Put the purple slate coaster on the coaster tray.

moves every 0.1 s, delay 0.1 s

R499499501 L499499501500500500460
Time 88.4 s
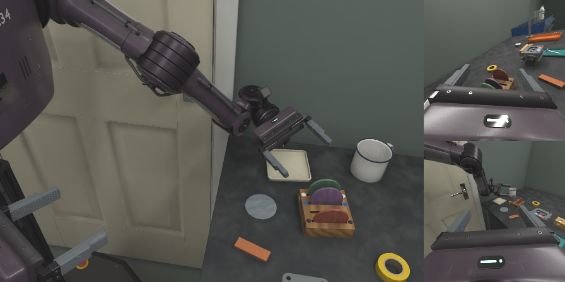C542 R455616338566516573575498433110e338623307 L556651401552507415419534453110e482592404

L507497499500499500460
L520495496500499501460
L533492493500497502460
L544489491499495502460
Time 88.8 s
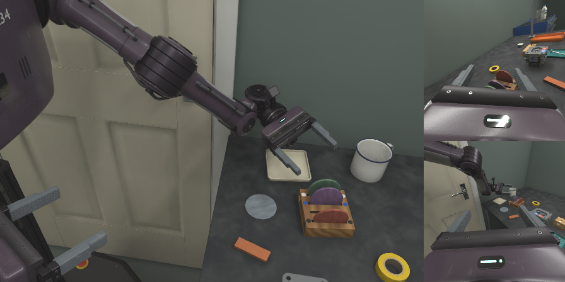C542 R455616338566516573575498433110e338623307 L562649400553508416419533452083e481595404

R499500501 L549488491499493504460
L551490494500490506460
L542493499500486508469
L528497504500484508500
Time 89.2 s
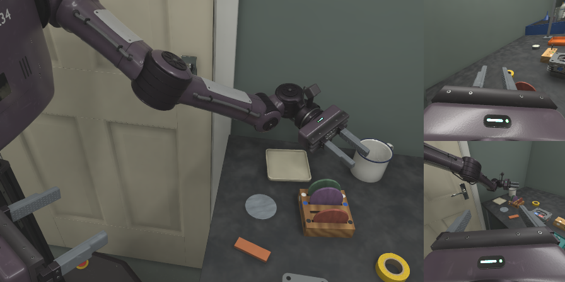C542 R455616338566516573575498433110e338623307 L584645396562511422423527443025e478603405

L514498505500488506500e492507493
Le493514502
Le494519509
Le494520512
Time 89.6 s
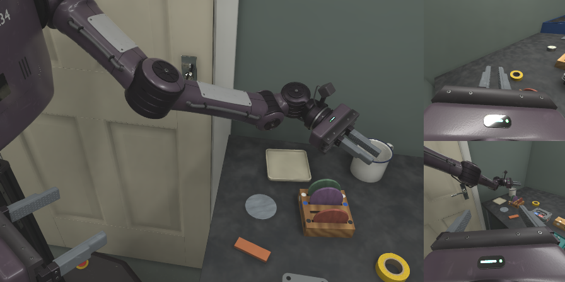C542 R455616338566516573575498433110e338623307 L589645397570516431429522433016e475606403

Le495520514
Le495519515
L499499501e495518516
Le495518518
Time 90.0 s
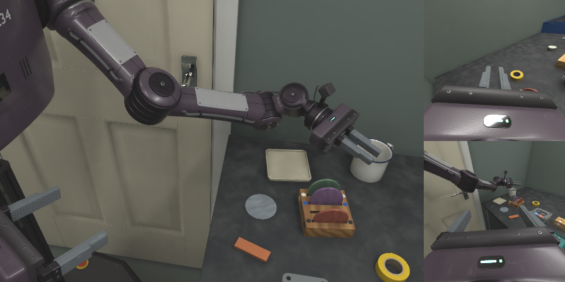C542 R455616338566516573575498433110e338623307 L589645398571517431429522433016e472614408

Le495517519
Le495516520
Le495515521
Le495513522
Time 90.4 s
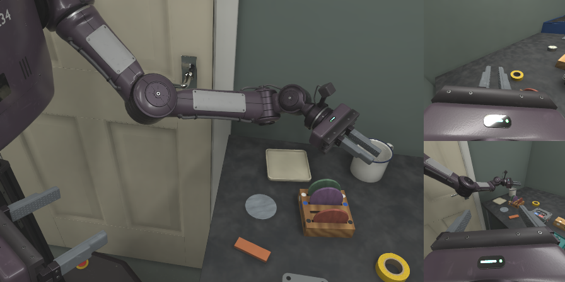C542 R455616338566516573575498433110e338623307 L590645398571517431429522433016e470622416

Le496512523
Le496511523
Le496509523
Le497507524
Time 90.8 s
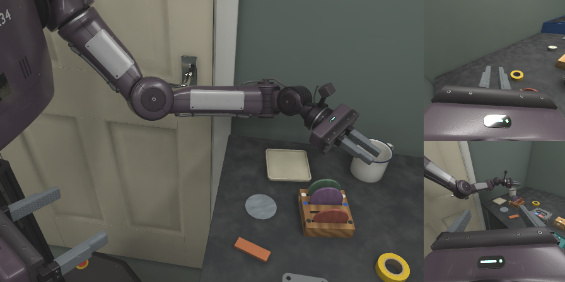C542 R455616338566516573575498433110e338623307 L589645398571516431429522433016e467628425

Le497506525
Le498505525
L499499501499499500500e498504525
L498501503499495503500e491508512
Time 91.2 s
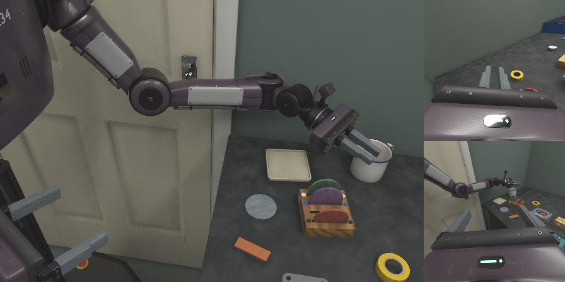C542 R455616338566516573575498433110e338623307 L590645398571516431430522432016e466631436

L496504506500489506500
L492506507500485508500
L487508508499484509500
L482510507499484509500
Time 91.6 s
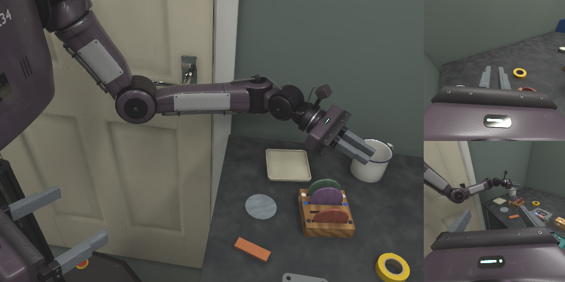C542 R455616338566516573575498433110e338623307 L587647400580523444440515421016e458637435

L479511506500483509500
L476512504500483510500e465509481
L474513502499484510500e467507487
L473513499499484509500e471506497
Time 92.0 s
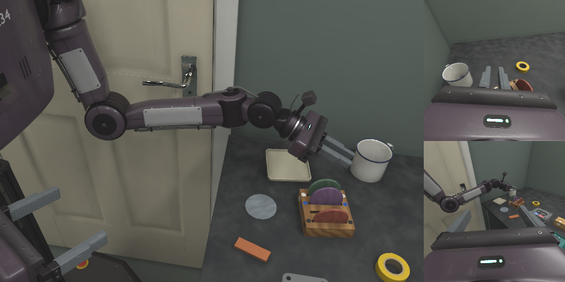C542 R455616338566516573575498433110e338623307 L578653402587535465460506409016e443642427

L472513496500484509500e476506505
L471512493500484509500e483505507
L471512489499484509500e489503503
L475511487500486508500e496500497
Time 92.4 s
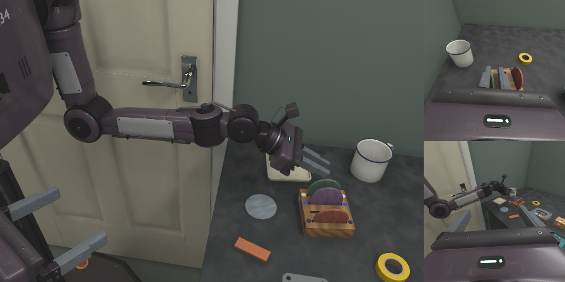C542 R455616338566516573575498433110e339623307 L565658400587547485483501402016e431645427

L481508488500489507500e502499496
L488505493500493504500e505499499
hold
hold
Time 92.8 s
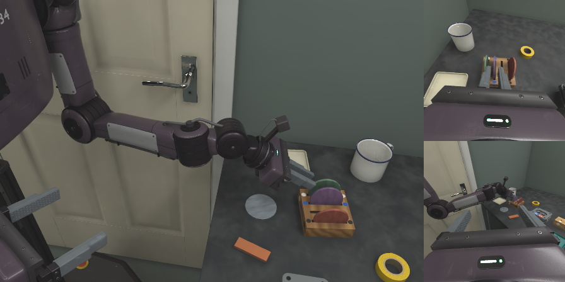C542 R455616337566516573575498433110e339623307 L558661395584554497497500400016e430645427

L500499501
hold
hold
hold
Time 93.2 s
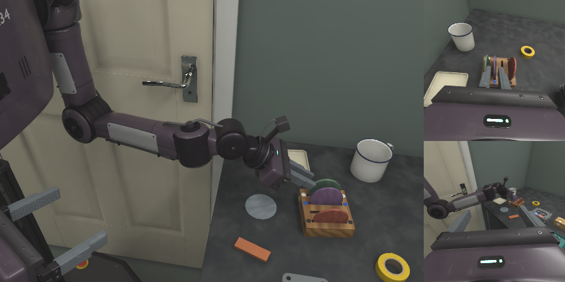C542 R455616338566516573575498433110e339623307 L558661395584554497497500400016e430645427

L499498502
hold
hold
hold
L503506501500500501500
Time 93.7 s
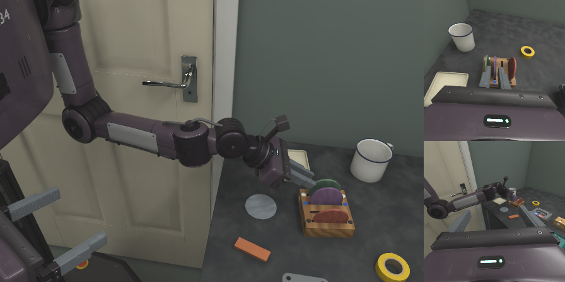C542 R455616338566516573575498433110e339623307 L558661395584554497497500400016e430645427

L507512500
L510515500500499501500
L510516500
L509515499
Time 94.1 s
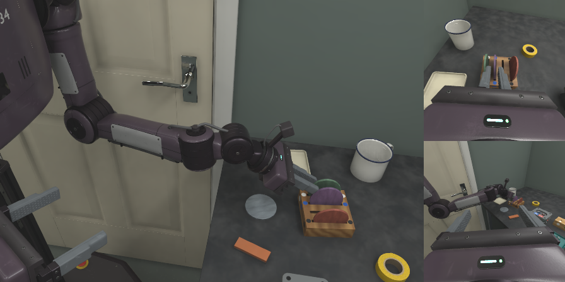C542 R455616338566516573575498433110e339623307 L561666395584555498497500400016e432644425

L507513499
L505509499
L503507500
L502503500
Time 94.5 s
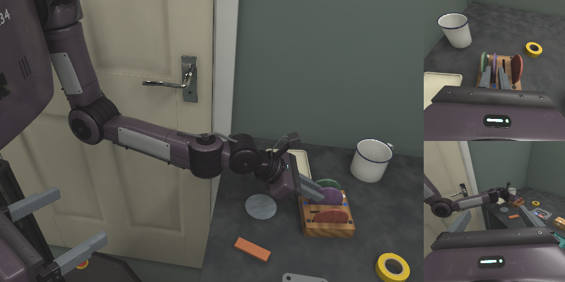C542 R455616338566516573575498433110e338623307 L565672394583555498497500400016e435643424

hold
L499499501
hold
hold
hold
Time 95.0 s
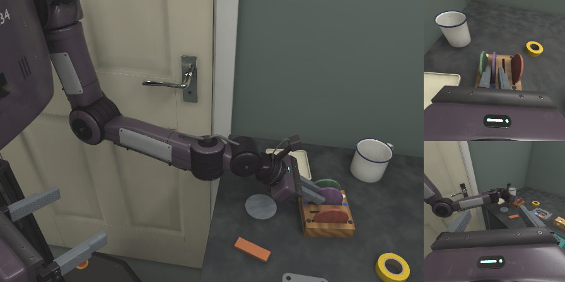C542 R455616338566516573575498433110e338623307 L565673394583555498497500400016e435643424

L500500502
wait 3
L499499502500500500484
Le502500503
hold
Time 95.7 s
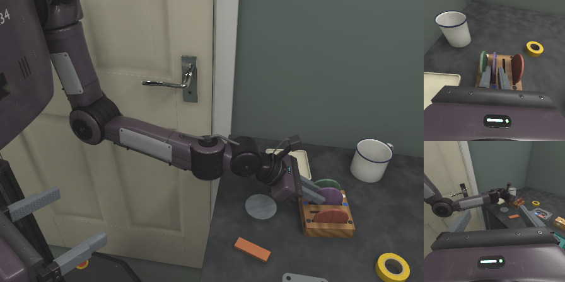C542 R455616338566516573575498433110e338623307 L565673394583555498497500400016e436643424

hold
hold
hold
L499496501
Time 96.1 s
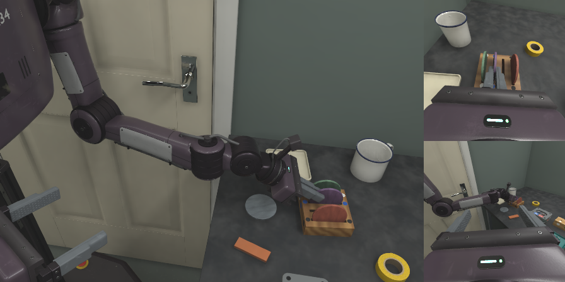C542 R455616338566516573575498433110e338623307 L565673394583555498497500400004e436643425

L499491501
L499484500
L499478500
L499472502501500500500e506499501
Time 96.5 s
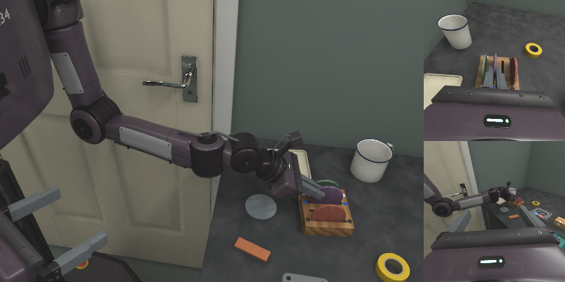C542 R455616338566516573575498433110e338623307 L565669394583555498497500400005e436643424

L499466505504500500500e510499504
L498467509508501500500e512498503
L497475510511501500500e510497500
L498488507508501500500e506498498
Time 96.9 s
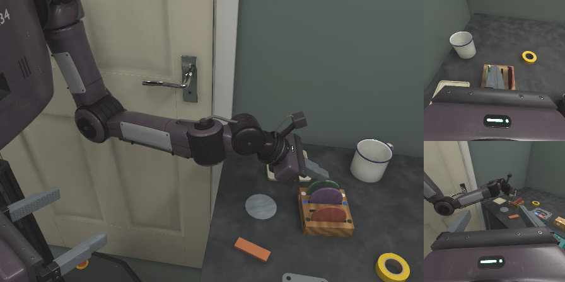C542 R455616338566516573575498433110e338623307 L565656396583555501497507400000e439643425

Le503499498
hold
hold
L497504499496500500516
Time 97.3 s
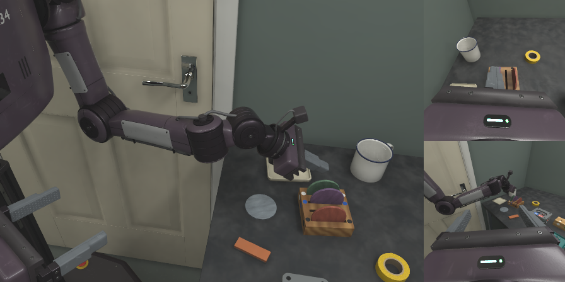C542 R455616338566516573575498433110e338623307 L565653397583555504496514401000e440642425

L496509496492500500500
L495513496491500499500e489503501
L496514497492500499500e491503504
L497513499495500500500
